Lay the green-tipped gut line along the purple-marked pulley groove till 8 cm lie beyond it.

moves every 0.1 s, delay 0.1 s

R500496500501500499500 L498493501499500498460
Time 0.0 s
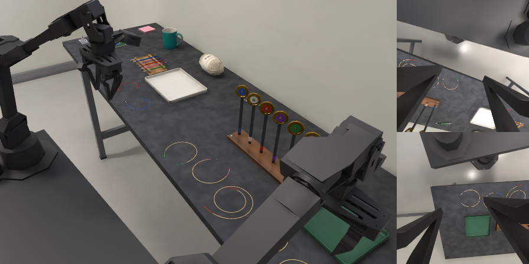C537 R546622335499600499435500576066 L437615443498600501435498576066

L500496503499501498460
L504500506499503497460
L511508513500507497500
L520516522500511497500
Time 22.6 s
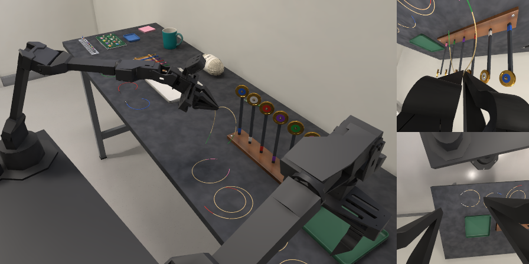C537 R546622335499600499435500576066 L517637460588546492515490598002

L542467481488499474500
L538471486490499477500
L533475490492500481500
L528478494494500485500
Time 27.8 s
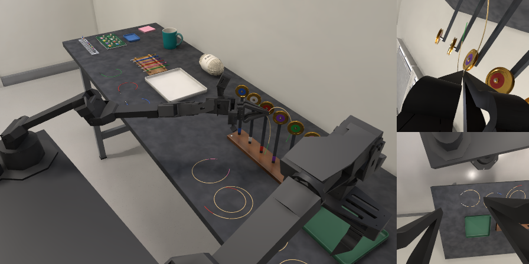C537 R546622335499600499435500576066 L548637452599497486514522596002

hold
hold
hold
hold
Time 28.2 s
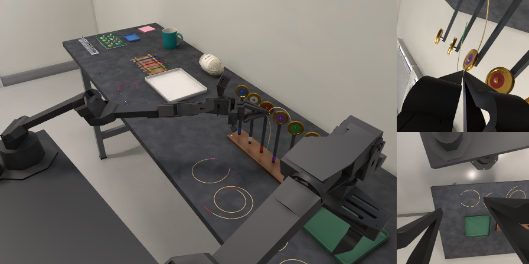C537 R546622335499600499435500576066 L548637452599497486514522596002

L498479505497499496500
L498479506495499497500
L498481507493499497500
L499482507493499497500
L499483507494499497500
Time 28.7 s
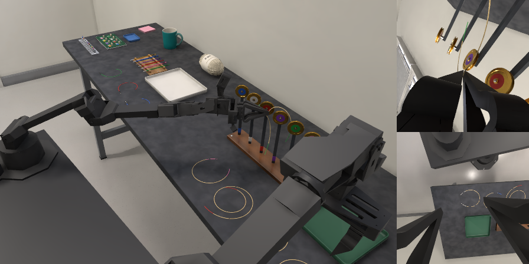C537 R546622335499600499435500576066 L548636452599497487514527595002

L499485507
L499483506497499497500
hold
hold
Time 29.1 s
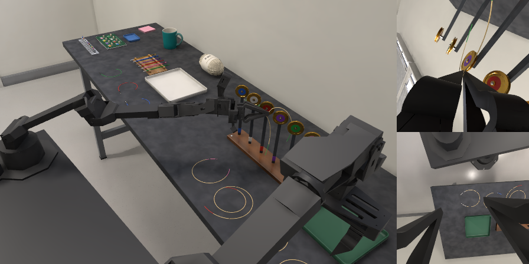C537 R546622335499600499435500576066 L548638453599498487513531594002

hold
L498480505
hold
hold
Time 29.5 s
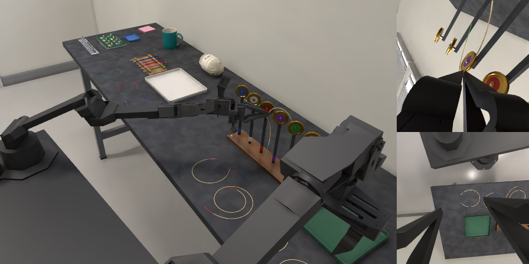C537 R546622335499600499435500576066 L548638453599498487513531594002

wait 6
L498481505
L499483505
L499485505500499497500
L499488505
L499487505500499497500
L500489505
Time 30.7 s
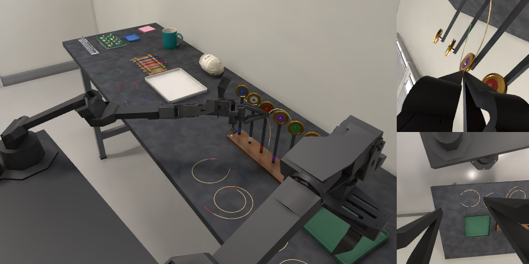C537 R546622335499600499435500576066 L549639453599498487513531594002

L500491505500499498500
hold
L499485505
L499483505499499497500
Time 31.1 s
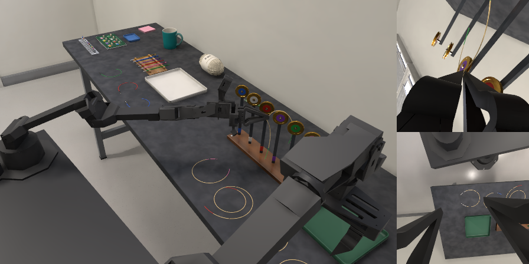C537 R546622335499600499435500576066 L549641453599499487513531594002

hold
hold
hold
hold
